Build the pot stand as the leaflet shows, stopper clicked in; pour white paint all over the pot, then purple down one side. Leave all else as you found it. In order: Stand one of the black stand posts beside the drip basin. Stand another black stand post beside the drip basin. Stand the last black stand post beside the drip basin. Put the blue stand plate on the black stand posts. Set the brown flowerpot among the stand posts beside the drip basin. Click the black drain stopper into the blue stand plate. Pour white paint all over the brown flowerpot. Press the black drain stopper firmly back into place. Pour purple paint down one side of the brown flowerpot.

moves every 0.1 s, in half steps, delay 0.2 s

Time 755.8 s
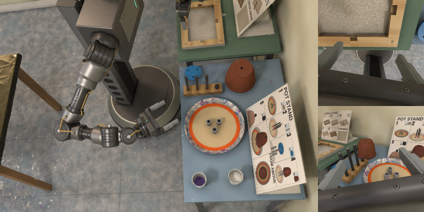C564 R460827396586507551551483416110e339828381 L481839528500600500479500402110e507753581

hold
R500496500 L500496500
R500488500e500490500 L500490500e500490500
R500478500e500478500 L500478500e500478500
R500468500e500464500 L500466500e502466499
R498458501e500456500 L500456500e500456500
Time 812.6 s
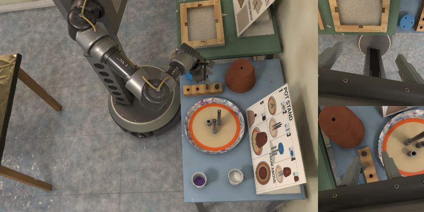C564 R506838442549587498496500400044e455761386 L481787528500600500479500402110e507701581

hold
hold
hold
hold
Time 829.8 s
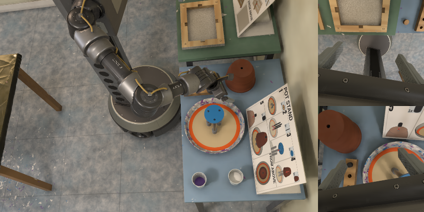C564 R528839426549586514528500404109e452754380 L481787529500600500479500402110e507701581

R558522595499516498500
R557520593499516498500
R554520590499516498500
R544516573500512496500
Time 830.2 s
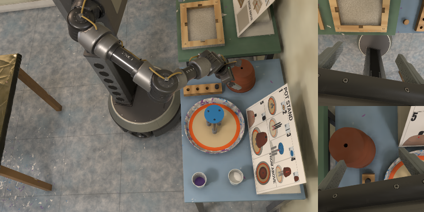C564 R539844445551586508516500401109e465761399 L481787528500600500479500402110e507701581

R532510554500510496500
R518506527
R506502509500502500500
hold
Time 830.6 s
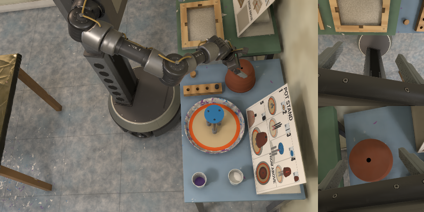C564 R548847459553585504508500400109e471764413 L481787529500600500479500402110e507701581

hold
hold
R500512500
R501526502
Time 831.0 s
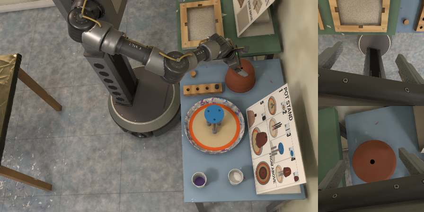C564 R548847459553585504508500400109e471764413 L481787528500600500479500402110e507701581

R499538503500498500500
R499538503
R498534501
R500526500
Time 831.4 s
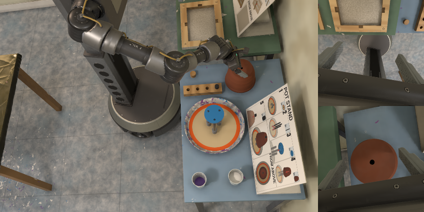C564 R548852460553585504508500400109e470768416 L481787529500600500479500402110e507701581

R500514500
hold
R499502498500500500460
R500502500500500500460
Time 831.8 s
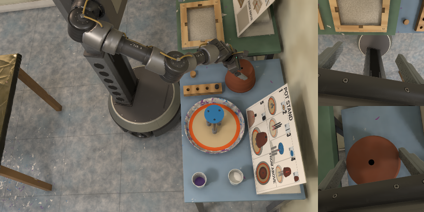C564 R548857460553585505509500400109e470770417 L481787529500600500479500402110e507701581

R500502500498500501490
R500500500498500501460
R500504500500500500490
R499508498500500500490
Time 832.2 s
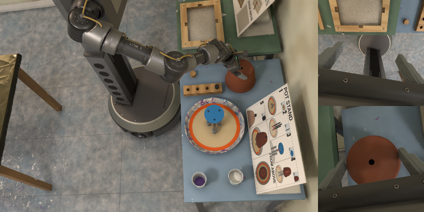C564 R548856460553585505509500400105e470769417 L481787529500600500479500402110e507701581

R499508498500500500490
R499508498499500503490
hold
hold
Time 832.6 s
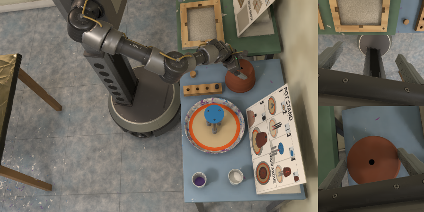C564 R548856460554584505509500400105e470769417 L481787529500600500479500402110e507701581

R500508500500500500500
hold
hold
R499484496
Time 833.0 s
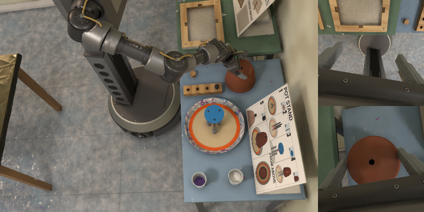C564 R548856460554584505509500400105e470770417 L481787529500600500479500402110e507701581

R496460491501504502500
R489432472500508500500
R474420457500512500500
R465412445500514500500
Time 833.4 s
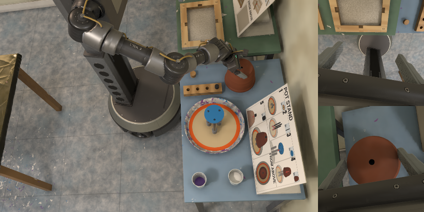C564 R547850458553585504506500400104e470766412 L482787529500600500479500402110e507701581

R464412443500516500500
R465412441500516500500e486448443
R468414442500516500500
R469414444498514501500
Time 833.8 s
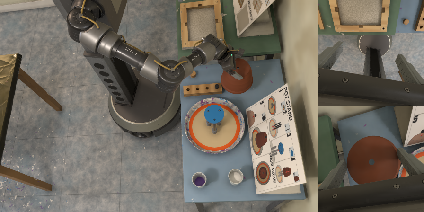C564 R539832446554584498496500400104e466757399 L481787528500600500479500402110e507701581

R466416443498516501500
R463418435500516500500
R459426430500516500500e475438450
R453440422500518500500e471422449
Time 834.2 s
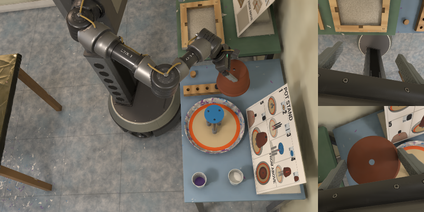C564 R533816435553584492485500401104e463747389 L481787529500600500479500402110e507701581

R449456417501518502500e462428448
R446474409499518503500e451454442
R443490407498518501500e441484444
R442502405500516500500e429498442
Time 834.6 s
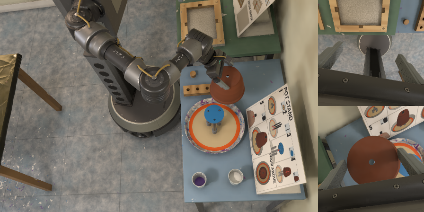C564 R523806418551585486474500404104e455735378 L481787529500600500479500402110e507701581

R444510408500516500500e429500442
R451522421500514500500
R463534440500510500500
R477558464
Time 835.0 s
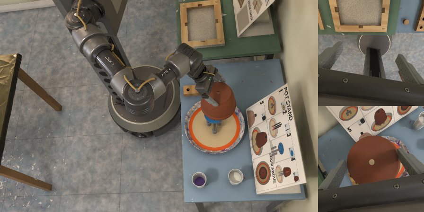C564 R512808400550584480463500407104e441735367 L481787528500600500479500402110e507701581

R491576484
R499586496
R501586502
R499580503
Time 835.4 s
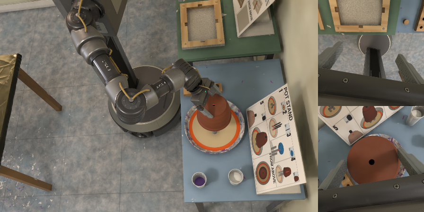C564 R510822395549585479461500408104e436743365 L481787529500600500479500402110e507701581

R499572503
R499554503
R499538503
R501518502
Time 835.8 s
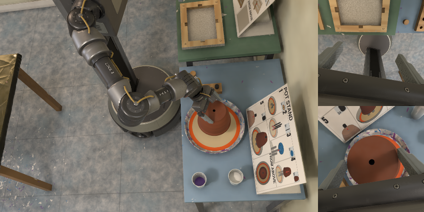C564 R509837395549585479461500408104e436752366 L481787528500600500479500402110e507701581

hold
R501498502500502500500
hold
hold
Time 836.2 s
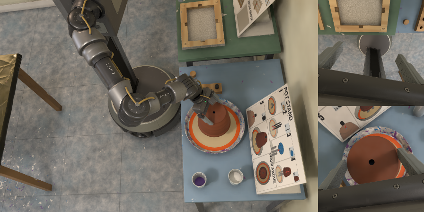C564 R509840395549585479461500408104e436753367 L481787528500600500479500402110e507701581

hold
R498502501
R498506501
R498508501
R500508500
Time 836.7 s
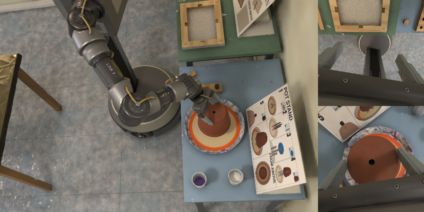C564 R509840395549585479461500408104e436753367 L481787528500600500479500402110e507701581

R500510500
R498510501
R498510501
R500508500
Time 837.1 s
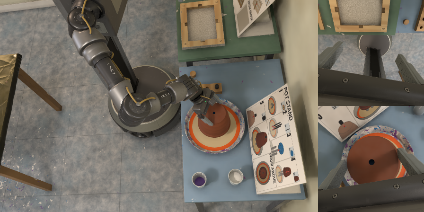C564 R509842395549585479461500408104e436755368 L481787528500600500479500402110e507701581

R500508500500500500510
hold
hold
hold
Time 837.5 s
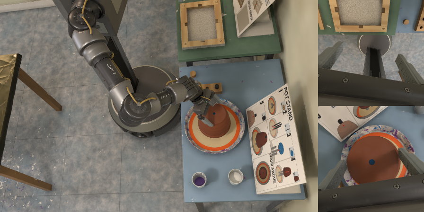C564 R509844395549585479461500408110e436756368 L481787528500600500479500402110e507701581

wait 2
R500478500
R500458504500498500494
R503454525500496500500
R507466549500492500490
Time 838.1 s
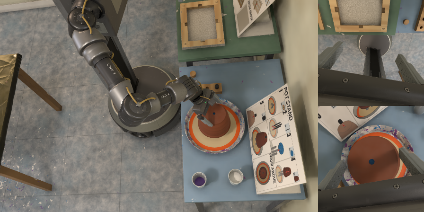C564 R510840395549585479461500408105e436754367 L481787528500600500479500402110e507701581

R512476579500486500500
R515486597499482503488
R517504607499480503500
R517524605501480502489
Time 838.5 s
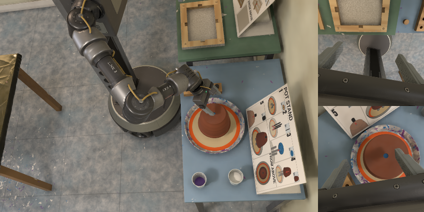C564 R511834409550585484469500405082e443753371 L481787528500600500479500402110e507701581

R512548594501480502500
R510566584501480502490e530544548
R508580574501480502500e522546545
R509586570501480502490e518548545
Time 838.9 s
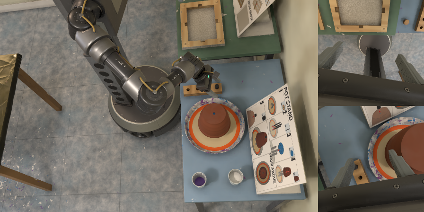C564 R514843429551586490483499402061e452760382 L481787529500600500479500402110e507701581

R509586565501480502500e514550546
R508582563500482500495e512548547
R506568552502486499500e510538541
R502548536502490499500
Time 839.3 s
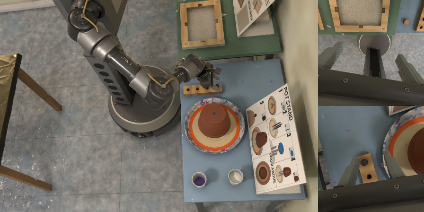C564 R516860442550586497496499400046e455770392 L481787528500600500479500402110e507701581

R501526519500494500500
R499510507500496500500
R502500499
hold
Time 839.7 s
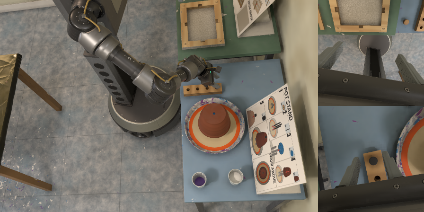C564 R517866447550586500501500400046e456773396 L481787529500600500479500402110e507701581

hold
R500514500500500500496
R500528500500500500490
R497540499
